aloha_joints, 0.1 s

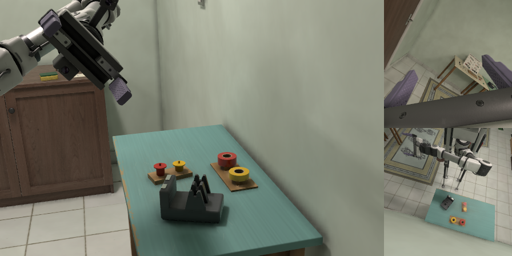R joints -35 110 73 139 -13 -17 26, 467 -412 488, 2 -100 -1, -64 -2 77, 110. Torso joints 671. Camera 433 -993 608, 25 90 -35, 96 -28 -3
[-0.618, 1.920, 1.271, 2.434, -0.232, -0.305, 0.458, 1.00, 0.671]

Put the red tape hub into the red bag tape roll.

[-0.781, 1.908, 1.287, 2.420, 0.030, -0.095, 0.296, 1.00, 0.671]
